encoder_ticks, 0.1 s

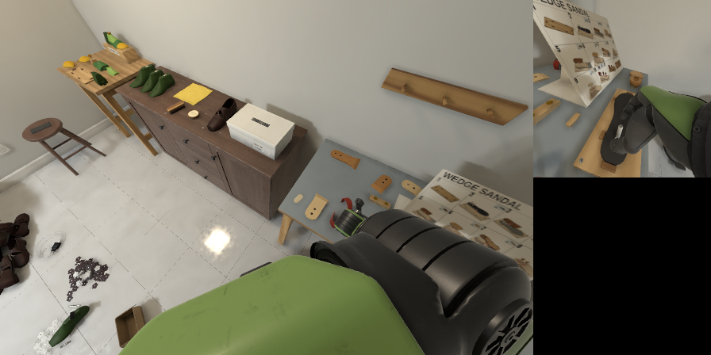R joints -40 39 114 -106 170, 126 -466 73, 14 -37 -92, -84 -54 9, 27, tips 15 18 125, 16 75 125, 6 44 74, -10 40 66. Torso joints 836. Base. Head -22 58. Camera 114 -26 777, 49 -20 -85, -38 -93 0
1598,2489,3347,837,3988,27,15,18,125,16,75,125,6,44,74,-10,40,66,836,0,0,2048,1797,2708

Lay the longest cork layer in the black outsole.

1601,2485,3339,843,3985,27,15,17,125,16,75,125,6,44,74,-10,40,66,852,0,0,2048,1797,2707
